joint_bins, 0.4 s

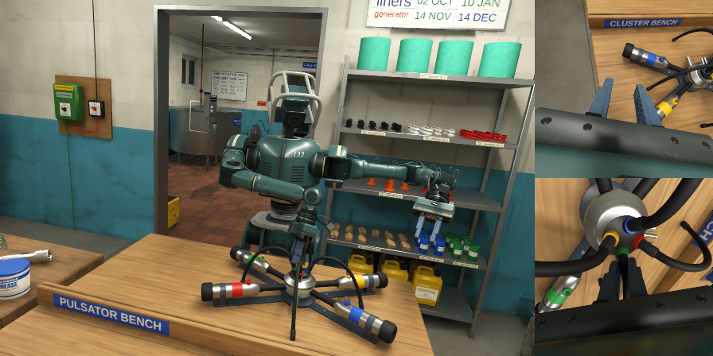R joints 87 -13 -95 73 -113 93 -30, 464 124 132, 36 -16 -92, 85 47 25, 13. L joints 95 105 -87 104 -70 57 -26, 422 503 257, 65 -26 -71, -36 -93 1, 32. Torso joints 473. Base. Camera 1449 229 633, -95 -21 -24, -23 97 8

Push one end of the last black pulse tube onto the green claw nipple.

128 128 128 127 128 128 127 58 128 127 128 127 128 128 127 74 128 128 128 128
